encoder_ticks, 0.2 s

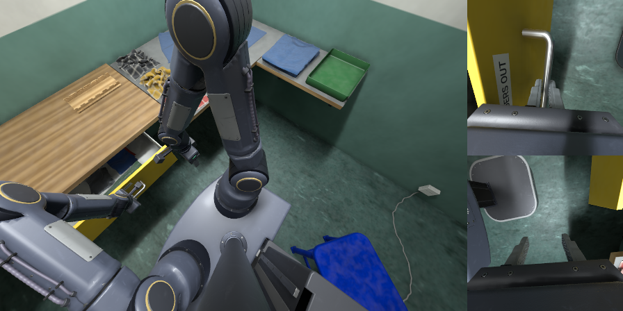R joints -33 24 -22 135 -23 29 -51, 303 -158 912, 0 0 -100, 99 -11 0, 60. L joints -12 70 -15 106 21 -18 -110, 495 138 710, 39 -3 -92, -92 6 -40, 12. Torso joints 542. Base. Head -55 66. Camera 6 -49 1532, 23 -33 -91, -82 -57 0
1676,2317,1794,3587,1782,2375,1468,60,1914,2845,1876,3252,2282,1848,798,12,542,0,0,2048,1423,2799

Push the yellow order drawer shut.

1676,2317,1794,3587,1783,2376,1467,60,1922,2856,1880,3214,2267,1844,800,8,542,0,0,2048,1424,2799
